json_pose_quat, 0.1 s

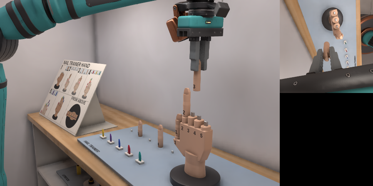R 665 10 292, -2 4 -100, -84 -54 0, 17. Camera 525 -694 363, -1 98 -19, 100 1 -2
{"arm": {"position": [0.665, 0.010, 0.292], "rotation": [0.011, -0.877, 0.480, 0.018], "gripper": 0.017}}

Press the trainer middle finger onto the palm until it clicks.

{"arm": {"position": [0.669, -0.035, 0.290], "rotation": [0.008, -0.877, 0.480, 0.015], "gripper": 0.000}}
